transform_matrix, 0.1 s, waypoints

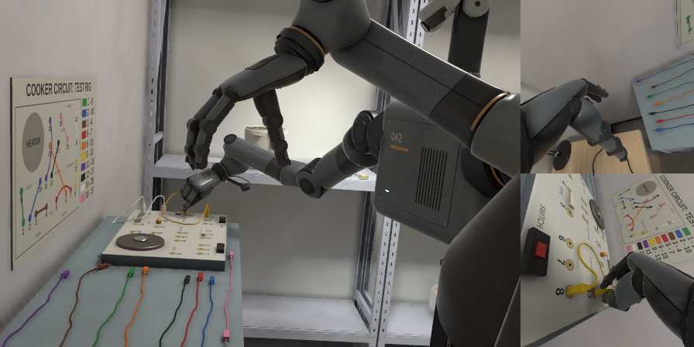R 366 -787 61, 45 -31 -84, 80 55 22, 0, tips 12 37 123, 24 55 124, 6 45 63, -14 42 56. L 546 187 372, 0 0 -100, -100 0 0, 96, tips 17 13 122, 29 -106 123, 6 -107 125, -18 -107 121. Base. Camera 769 811 468, -37 -91 -17, -93 36 8
right matrix: -0.395 0.803 0.446 0.366 0.772 0.553 -0.312 -0.787 -0.497 0.221 -0.839 0.061; gripper: 0.000; thumb: 0.012 0.037 0.123; index: 0.024 0.055 0.124; middle: 0.006 0.045 0.063; ring: -0.014 0.042 0.056
left matrix: 0.000 -1.000 0.001 0.546 -1.000 0.000 -0.003 0.187 0.003 -0.001 -1.000 0.372; gripper: 0.096; thumb: 0.017 0.013 0.122; index: 0.029 -0.106 0.123; middle: 0.006 -0.107 0.125; ring: -0.018 -0.107 0.121
base: 0.000 0.000 0.000

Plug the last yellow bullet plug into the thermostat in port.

right matrix: -0.399 0.806 0.438 0.365 0.775 0.552 -0.309 -0.790 -0.490 0.216 -0.845 0.044; thumb: 0.020 0.057 0.116; index: 0.023 0.036 0.115; ring: -0.013 0.043 0.056
left matrix: 0.000 -1.000 0.000 0.547 -1.000 0.000 0.000 0.184 0.000 0.000 -1.000 0.372
